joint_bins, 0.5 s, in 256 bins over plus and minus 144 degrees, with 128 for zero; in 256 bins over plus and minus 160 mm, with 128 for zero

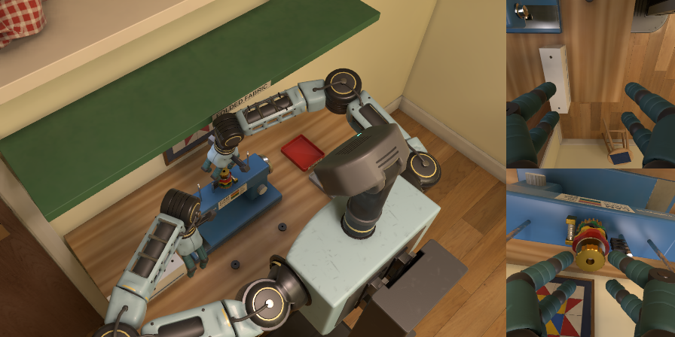R joints 101 13 -105 86 89 -73 -26, 521 5 251, 23 1 -97, -17 99 -3, 35, tips 19 -25 131, 19 26 131, -19 25 131, -19 -25 131. L joints 111 75 -103 138 -83 95 -118, 333 256 297, 0 8 -100, -100 0 0, 72, tips 19 44 131, 19 -44 131, -19 -45 131, -19 44 131. Torso joints 769. Base. Camera -141 444 1349, 44 -38 -81, -65 -76 0

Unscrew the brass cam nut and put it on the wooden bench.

129 128 127 128 130 125 184 81 128 128 128 128 128 128 128 128 128 128 128 128 128 128 128 128 128 128 128 165 128 128 128 128 128 128 128 128 128 128 128 128 128 128 128 128
